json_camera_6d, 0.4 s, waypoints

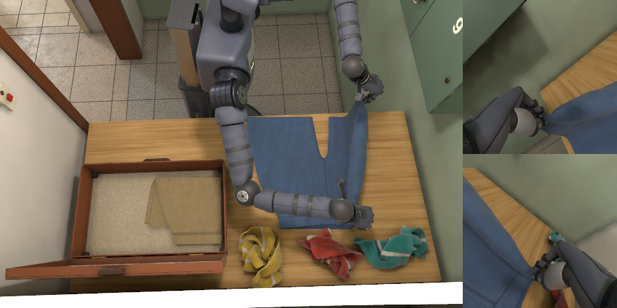R 448 227 1300, 2 35 94, 100 -2 -1, 0, tips 15 38 125, 22 52 126, 7 55 127, -12 47 122, -27 48 110. L 509 -206 1360, 2 35 94, -100 -1 2, 0, tips 15 -39 125, 22 -53 126, 4 -50 125, -12 -47 122, -28 -49 109. Base. Camera 1402, -2 -35 -94
{"right": {"position": [0.448, 0.227, 1.300], "rotation": [-0.019, -0.937, 0.349, 1.000, -0.023, -0.009], "gripper": 0.000, "thumb": [0.015, 0.038, 0.125], "index": [0.022, 0.052, 0.126], "middle": [0.007, 0.055, 0.127], "ring": [-0.012, 0.047, 0.122], "little": [-0.027, 0.048, 0.110]}, "left": {"position": [0.509, -0.206, 1.360], "rotation": [-0.015, 0.936, -0.351, -1.000, -0.008, 0.022], "gripper": 0.000, "thumb": [0.015, -0.039, 0.125], "index": [0.022, -0.053, 0.126], "middle": [0.004, -0.050, 0.125], "ring": [-0.012, -0.047, 0.122], "little": [-0.028, -0.049, 0.109]}, "base": [0.000, 0.000, 0.000]}

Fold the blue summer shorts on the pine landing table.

{"right": {"position": [0.446, 0.226, 1.299], "rotation": [-0.019, -0.936, 0.350, 1.000, -0.024, -0.011], "gripper": 0.000, "thumb": [0.022, 0.084, 0.097], "index": [0.018, 0.024, 0.111], "middle": [0.005, 0.039, 0.118], "ring": [-0.012, 0.047, 0.122], "little": [-0.027, 0.048, 0.109]}, "left": {"position": [0.507, -0.208, 1.359], "rotation": [-0.015, 0.935, -0.353, -1.000, -0.007, 0.024], "gripper": 0.000, "thumb": [0.022, -0.084, 0.097], "index": [0.018, -0.024, 0.111], "middle": [0.005, -0.037, 0.118], "ring": [-0.012, -0.048, 0.122], "little": [-0.028, -0.049, 0.109]}, "base": [-0.106, 0.000, 0.000]}
